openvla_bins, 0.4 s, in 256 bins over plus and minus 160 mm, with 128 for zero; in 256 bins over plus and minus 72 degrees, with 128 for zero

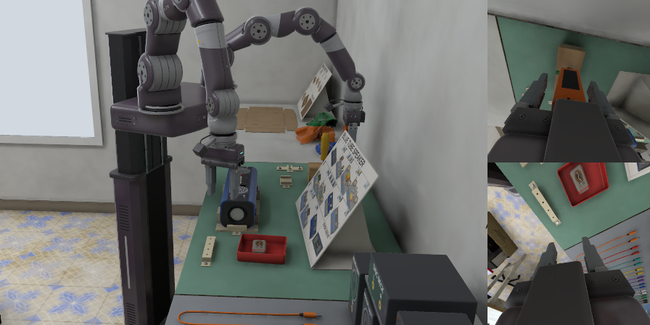R -52 72 1248, -1 94 34, 92 14 -36, 52. L 387 -75 1838, -1 94 34, -6 34 -94, 80. Base. Camera 697, 1 -94 -33

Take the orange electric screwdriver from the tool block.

128 128 128 128 128 128 140 128 128 128 128 128 128 108 128 128 128
